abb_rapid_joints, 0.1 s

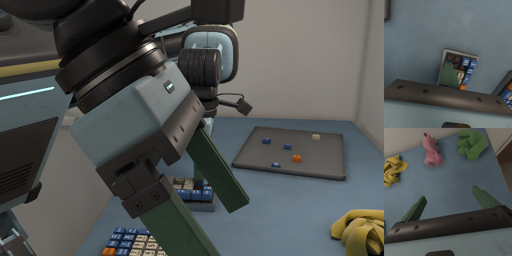R joints -24 146 61 79 -71 55 18, 690 -207 210, 52 22 -83, 39 -92 1, 110. L joints 140 51 -106 125 -82 82 97, 420 215 43, 0 1 -100, 43 -90 0, 0. Torso joints 341. Base. Camera 805 -443 363, -50 82 -28, 85 52 1
T_ROB_R: MoveAbsJ [-23.8,145.6,61.3,79.5,-71.5,55.4,17.8], vmax, fine, tool0;
T_ROB_R: g_MoveTo 110.0;
T_ROB_L: MoveAbsJ [140.4,51.4,-106.3,125.4,-81.6,82.5,97.3], vmax, fine, tool0;
T_ROB_L: g_MoveTo 0.0;
Set_torso [340.9];
Set_base [0.0,0.0,0.0];

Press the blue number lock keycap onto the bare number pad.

T_ROB_R: MoveAbsJ [-23.8,145.6,61.2,79.6,-71.5,55.4,17.9], vmax, fine, tool0;
T_ROB_L: MoveAbsJ [141.1,52.2,-106.1,124.8,-80.3,83.2,95.1], vmax, fine, tool0;
T_ROB_L: g_MoveTo 0.3;
Set_base [0.1,0.0,0.0];
